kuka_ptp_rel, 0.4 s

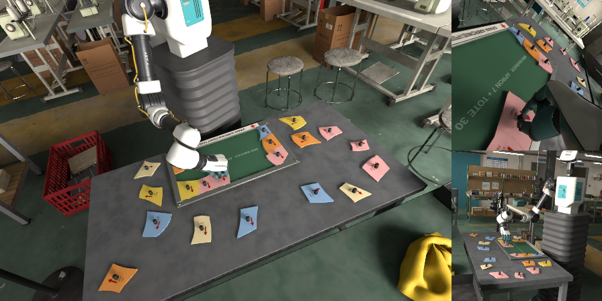R joints 12 20 88 57 -90 -73, 424 -247 32, 0 3 -100, 25 97 3, 3, tips 16 34 125, 16 59 126, 7 44 65, -10 42 58, -21 41 53. Torso joints 445. Base. Camera 914 -512 737, -58 37 -72, 64 76 -13

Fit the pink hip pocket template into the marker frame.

PTP_REL {A1 -0.09, A2 0.62, A3 2.10, A4 0.62, A5 -1.07, A6 1.69}
GRIP(18.7)
SET_thumb({thumb_x -0.7, thumb_y -10.5, thumb_z 0.1})
SET_index({index_x -1.1, index_y 11.4, index_z 0.2})
SET_middle({middle_x 0.1, middle_y -2.0, middle_z 4.3})
SET_ring({ring_x 0.1, ring_y 0.3, ring_z 1.8})
SET_little({little_x -0.5, little_y -0.9, little_z 3.8})
